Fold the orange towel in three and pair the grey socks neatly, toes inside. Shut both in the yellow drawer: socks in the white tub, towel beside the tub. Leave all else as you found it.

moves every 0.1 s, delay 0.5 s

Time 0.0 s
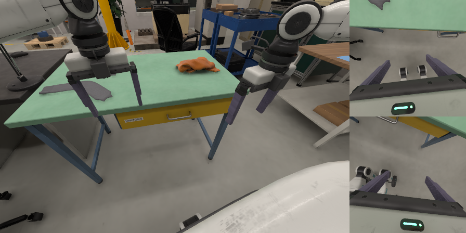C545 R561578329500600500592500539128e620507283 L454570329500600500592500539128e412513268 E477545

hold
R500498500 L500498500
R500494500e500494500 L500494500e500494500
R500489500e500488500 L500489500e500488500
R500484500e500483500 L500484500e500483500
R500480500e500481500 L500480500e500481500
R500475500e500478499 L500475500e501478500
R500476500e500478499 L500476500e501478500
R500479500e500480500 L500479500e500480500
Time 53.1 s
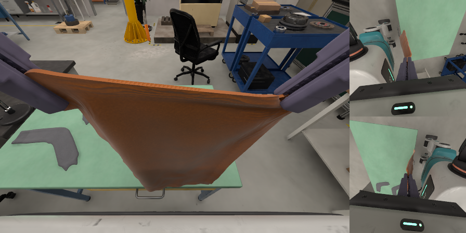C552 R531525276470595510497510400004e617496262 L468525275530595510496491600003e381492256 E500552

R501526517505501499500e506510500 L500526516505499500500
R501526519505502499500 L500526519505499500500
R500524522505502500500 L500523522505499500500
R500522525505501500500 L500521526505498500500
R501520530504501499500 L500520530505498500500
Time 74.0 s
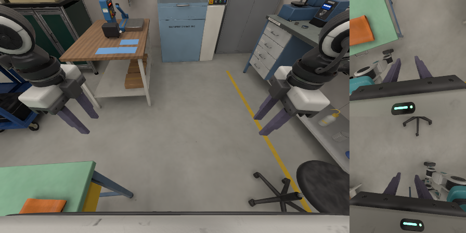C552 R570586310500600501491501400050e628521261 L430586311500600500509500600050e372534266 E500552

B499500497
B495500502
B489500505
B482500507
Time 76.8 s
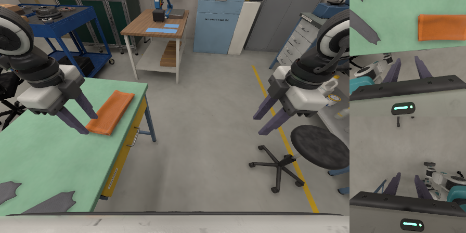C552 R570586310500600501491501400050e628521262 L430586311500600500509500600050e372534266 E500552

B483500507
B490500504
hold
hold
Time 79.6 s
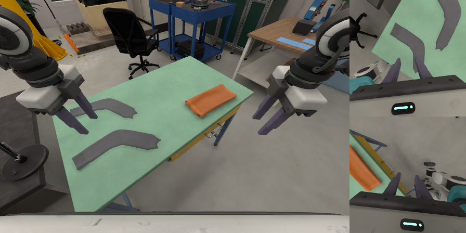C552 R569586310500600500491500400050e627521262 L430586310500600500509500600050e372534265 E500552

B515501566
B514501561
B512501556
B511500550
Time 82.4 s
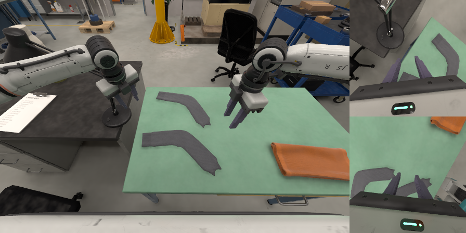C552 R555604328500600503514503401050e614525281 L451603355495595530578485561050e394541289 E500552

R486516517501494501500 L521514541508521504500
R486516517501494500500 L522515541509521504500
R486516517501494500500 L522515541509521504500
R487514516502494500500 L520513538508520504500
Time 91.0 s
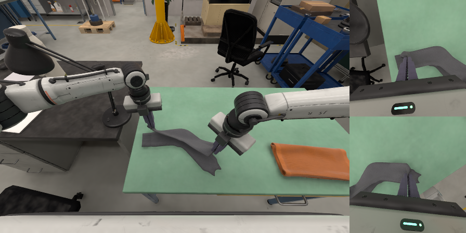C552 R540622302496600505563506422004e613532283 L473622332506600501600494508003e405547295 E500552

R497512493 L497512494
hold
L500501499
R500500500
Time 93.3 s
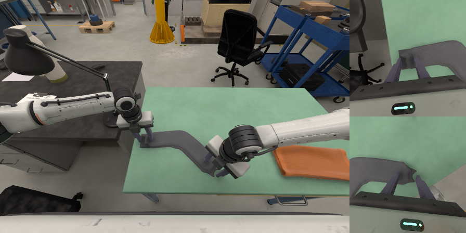C552 R539636291495600506563508422058e612542283 L465636324508600500599492508043e395555287 E500552

R497501504500500501496 L504501500
R497501503 L505501500500500499496
R498501503500500501496 L505501500
R497501504 L505501500500500499496
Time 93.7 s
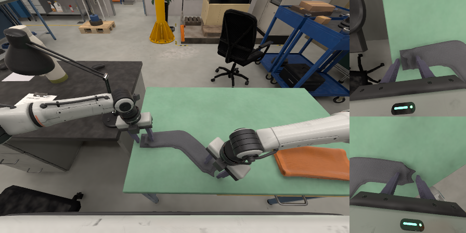C552 R539638291495600507563509422058e612543283 L464638324509600501599491508054e395555287 E500552

R497501504500500500496
R497501504 L503501500500500500496
R498501503501500500496 L504501501
R499501502 L504501501500500500496
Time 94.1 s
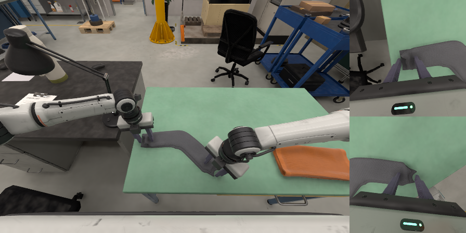C552 R538638292495600506563508422051e612543283 L465638324509600501599491508047e396556287 E500552

R499501502500500500496 L504501501
R498501503 L503501500500500500496
R498500502500500500496 L503501500
R498501503 L503501500500500500496
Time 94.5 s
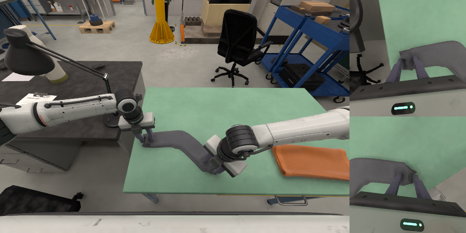C552 R537638293495600506563508422044e611543284 L467638324509600501599491508039e397556288 E500552

R498501503500500500496 L503501500
R498501502 L502501500500500500496
R498501502499500500496 L502501501
L501501501500500500496
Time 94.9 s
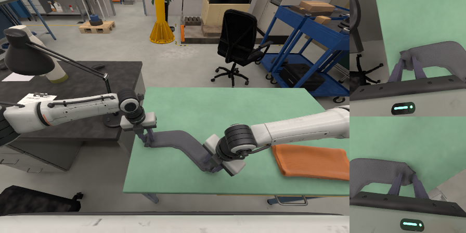C552 R537638294495600507562509422036e610543285 L469638324509600501599491508031e398556288 E500552

R500501500500500500496
R500501500 L499501500500500500496
R501501499500500500496
L499501500500500501496
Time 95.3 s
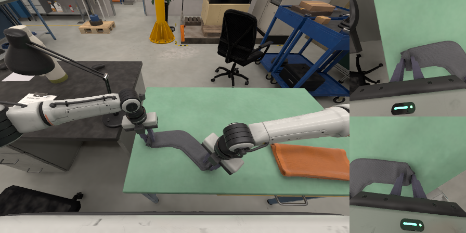C552 R536638295494600507562509422028e609543286 L470638324509600501599491508023e399556289 E500552

R501501499499500500496
L499501500500499500497
R500501500500500499497
L499502500500500500497
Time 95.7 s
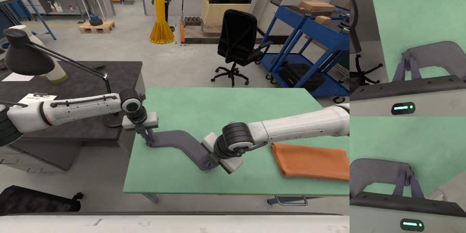C552 R535638296494600507562509422020e609543286 L470638324510600501599490508016e399556289 E500552

R501502500500500500497
hold
hold
L499501501499500501497
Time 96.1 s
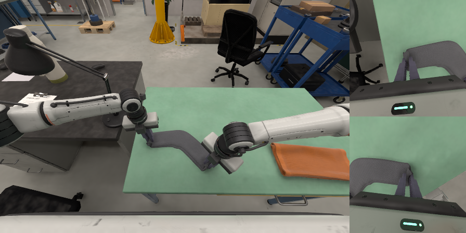C552 R535638295494600507562509422012e609543286 L470638324509600501599491508009e399556289 E500552

R501501499499500500497
L500502500500500500500
R500502500 L499501500500500500505
R499499501500500499505e497496504 L499501500500500499500
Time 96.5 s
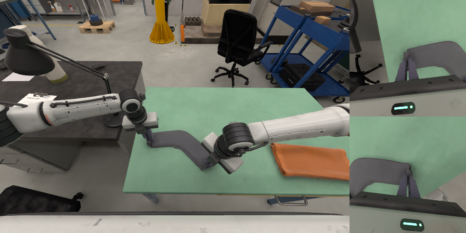C552 R535638296494600507562509422006e609543286 L470638324510600501599490508006e399557289 E500552

R496487505502498501500 L500500500500501493500e488499493
R492475510503496502500 L499498500501503487505
R488472513504494503505 L499497500502503487500
R485476515504492504500 L500497501501502489500
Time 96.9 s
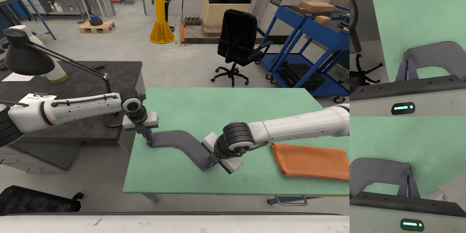C552 R535638295494600507562509422005e609543286 L470638324509600501599491508005e399556289 E500552

R483482518505489506500 L501498501500501493500
R481487520506486507500
R479490520506485507500
R478492521505485507500
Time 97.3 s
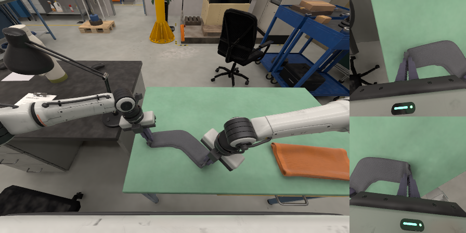C552 R533631298492599509564512424006e609539286 L470637324519598501598481506006e394556286 E500552

R477499518504488506500 L499500500
R477506514503492505500
R477514510502496503500
R479520508
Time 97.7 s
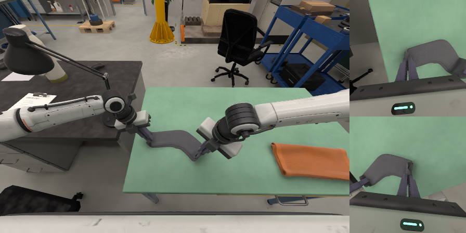C552 R526623305483597514575522437006e609535286 L470636324529596501595471504006e390557282 E500552

R485522505501500500500e481510511
R490520504501500500520e487509507 L501500500
R491513505
R490507506
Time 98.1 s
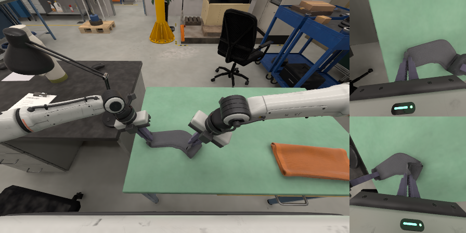C552 R516622313471595516582533453006e606536289 L470636324529596501596471504006e390557282 E500552

R488502507
R487500507
R487498507
R489495506
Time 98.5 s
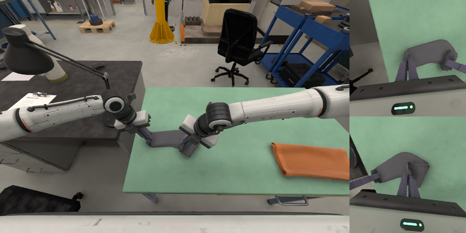C552 R509631316471594516583534455006e598541293 L470636324529596501596471504006e390556282 E500552

R495482503 L500498500
R502469499 L503494500
R514468492 L507483500
R525474487 L512474500500501500500
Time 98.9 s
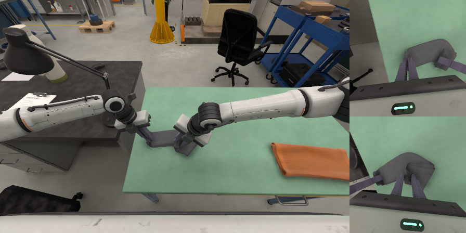C552 R504633319470594516582534455026e593543296 L470636324529596501596471504006e390556282 E500552

R531477487499500499500 L516472500501503502500
R534478488498500498500e528481482 L518476500501505505500e507495509
R535477492497500496500 L521481501502507509500e528486524
R536476495497499494500 L525485501502510512500
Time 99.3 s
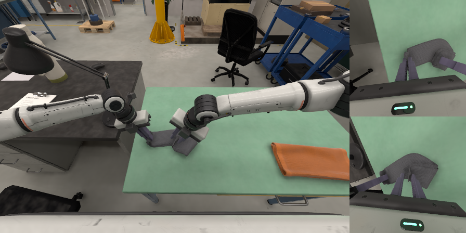C552 R501625320470594517582534455026e592539297 L471635324529596501596471504006e390556282 E500552

R538475496497500494500 L526487501503511513500
R538475496496500494500 L526488501503511513500
R538475497496500494500 L526490500503512513500
R540476498496500493500 L526493499503512513500
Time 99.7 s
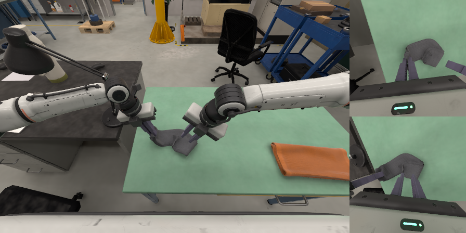C552 R514614314472595516583532454026e605532290 L477623324526596502596474499006e394553287 E500552

R543478497496500493500 L524499496504511512500
R544480496496500493500 L523505493504511512500
R546483495496500492500e515494478 L522510490503510511500
R547484496496500492500e513495479 L521512489503510511500
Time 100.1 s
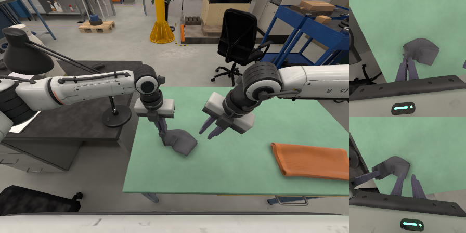C552 R531603312480597511585523453026e615525281 L488617325507600503598493483006e412546298 E500552

R540486497496500493500e510497483 L519515489502508509500
R532489498497500495500e506498488 L517516491502506507500
R520493499498500496500 L513517493501504504500
R510497500 L510518494500503502520
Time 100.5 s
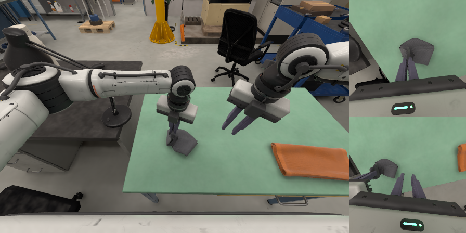C552 R549593311489599506587512452026e623522270 L499616323489599508593513466006e433543303 E500552

L509519495
R501500500 L511515495499500498500
L513508493498500496500
L515501492497500494500
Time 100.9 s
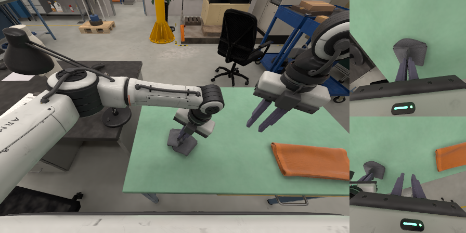C552 R567587309498600500588502452026e627520262 L508623318476596513586528456006e450545302 E500552

L516499492497500493500
L515497492497500493500e497498501
L512488493496500492500
L509478494495500491500
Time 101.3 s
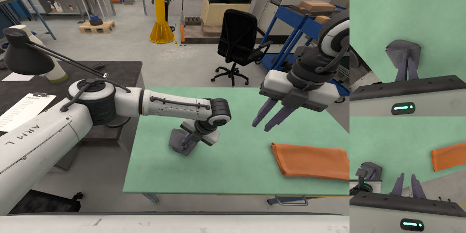C552 R570586309500600500588500452026e628520261 L512631316475596513584528454006e456550301 E500552

L508471496494500490500
L506469497495500491500
L503480498497500494500
hold
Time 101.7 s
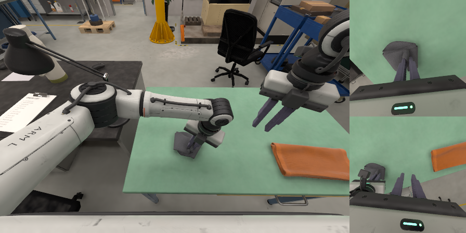C552 R570586309500600500588500452026e628520261 L519631312484598509586518453021e456550300 E500552

L501500500
hold
hold
hold
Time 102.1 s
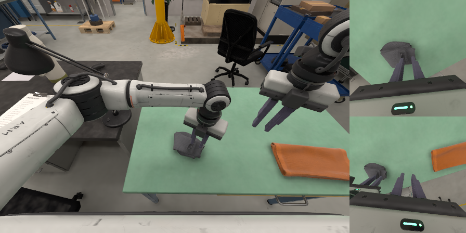C552 R570586309500600500588500452026e628520261 L523619310498600502588502452026e449547302 E500552

hold
hold
L496501503500486500540
L491501506500472500540
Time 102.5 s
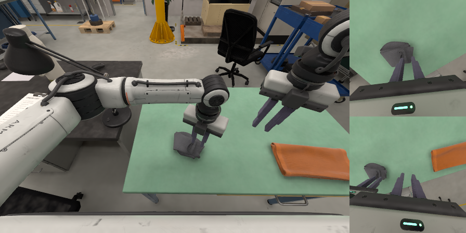C552 R570586309500600500588500452026e628520261 L523617310500600500588500452026e448547303 E500552

L489500507500467500540e491501501
L490500507500466500540e492500501
L490501507499466500540e491503500
L490501507499466500540e492502500
L489501507500466501540
L489500508500466501540
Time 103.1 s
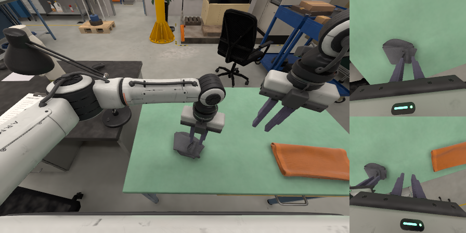C552 R570586309500600500588500452026e628520261 L521617312500600501598500478026e446548302 E500552

L490500507500467500523
L490500507500467500500
L490501507500466500500
L491501507500469500500
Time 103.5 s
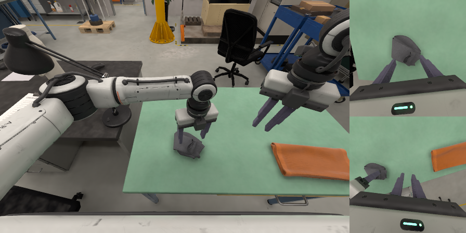C552 R570586309500600500588500452026e628520261 L516617315500600500595500530096e443548303 E500552

L495500504500481500500
hold
L500500500
hold
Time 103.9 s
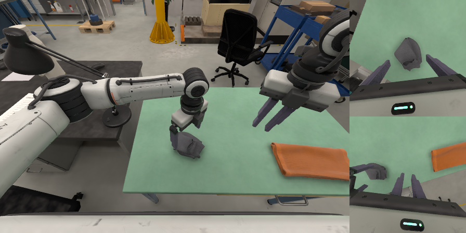C552 R570586309500600500588500452026e628520261 L512617318500600500568501574128e439550302 E500552

L500501500500500500460
L500503500500500500460
L500505499501500500460
L500506499
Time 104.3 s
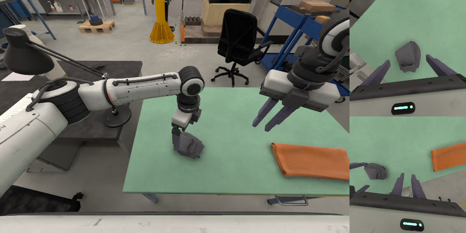C552 R570586309500600500588500452026e628520261 L510618320500600499548501587128e437552302 E500552

L499506498500500500460
L499506499500499500460e499500500
L499506499500499500460e499500500
L499506499500500500460e500501500
L500506498500500500469
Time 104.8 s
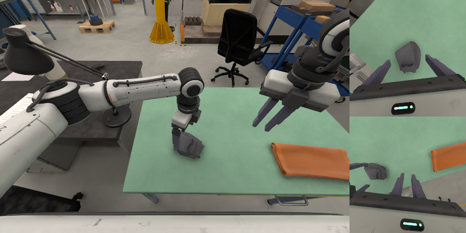C552 R570586309500600500588500452026e628520261 L510619320500600500548500588113e437552302 E500552

L500506499
L499506499
L499506499500499500500
L500507499
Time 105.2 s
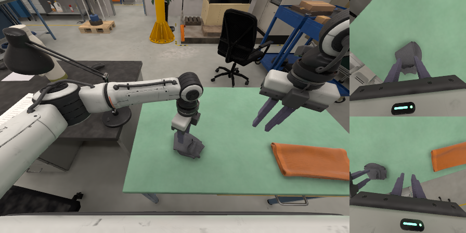C552 R570586309500600500588500452026e628520261 L509621319500600500548500588037e436553302 E500552

L500510499
L501514499
L502517499
L503516498
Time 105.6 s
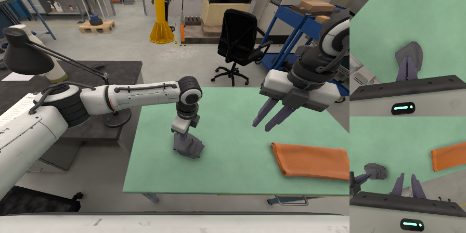C552 R570586309500600500588500452026e628520261 L509624319500600500548500588003e436554301 E500552

L508507495
L513498493
L515493493
L515492493
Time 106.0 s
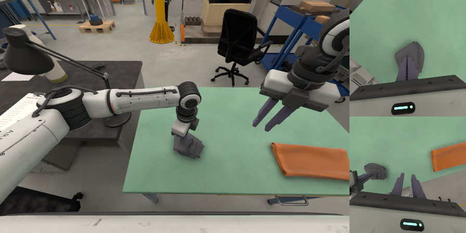C552 R570586309500600500588500452026e628520261 L509629318500600500547500588003e436556301 E500552

L515495492
L516497491
L516494492
L514489493500500500540
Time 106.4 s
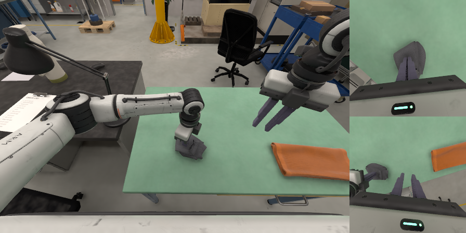C552 R570586309500600500588500452026e628520261 L513632316500600500547500588003e440559300 E500552

L510483495500500500540e508489502
L505479498500500500540
L496483504500501500540
L488489509500501500540
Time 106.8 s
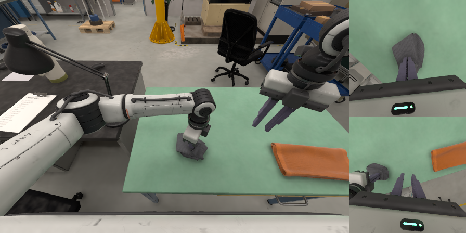C552 R570586309500600500588500452026e628520261 L519630312500600500547500588003e446558300 E500552

L484493511500501500540
L484494512499501500540
L484495513499501500540
L485496512500500500540
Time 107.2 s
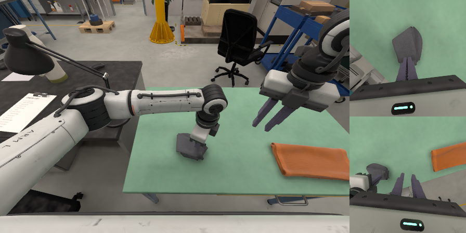C552 R570586309500600500588500452026e628520261 L524623310499600500547500588003e450555301 E500552

L491497507500500500540
L497499502500500500540
L500500500500500501540
L500500500500500501535
